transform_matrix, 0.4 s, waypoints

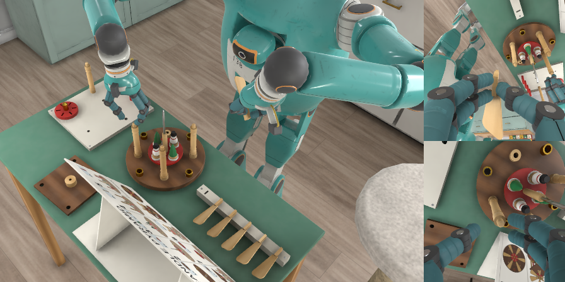R 501 -138 164, -2 9 -100, -40 91 9, 32, tips 0 -25 146, 12 24 147, -12 24 146. L 432 174 337, -29 -41 -86, 81 -59 0, 1, tips 0 10 145, 12 -8 146, -12 -8 147. Base. Camera 1012 501 976, -54 -39 -75, -62 78 4
right matrix: -0.918 -0.397 -0.018 0.501 -0.397 0.913 0.093 -0.138 -0.021 0.092 -0.996 0.164; gripper: 0.032; thumb: 0.000 -0.025 0.146; index: 0.012 0.024 0.147; middle: -0.012 0.024 0.146
left matrix: 0.507 0.810 -0.295 0.432 0.699 -0.586 -0.409 0.174 -0.504 0.001 -0.864 0.337; gripper: 0.001; thumb: 0.000 0.010 0.145; index: 0.012 -0.008 0.146; middle: -0.012 -0.008 0.147
base: 0.000 0.000 0.000

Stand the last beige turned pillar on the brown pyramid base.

right matrix: -0.933 -0.359 -0.018 0.479 -0.359 0.930 0.082 -0.208 -0.013 0.083 -0.996 0.195; gripper: 0.033; index: 0.012 0.025 0.146
left matrix: 0.507 0.810 -0.295 0.432 0.700 -0.586 -0.409 0.174 -0.504 0.001 -0.864 0.337; gripper: 0.000; thumb: 0.000 0.001 0.141; index: 0.012 -0.001 0.143; middle: -0.012 0.000 0.144
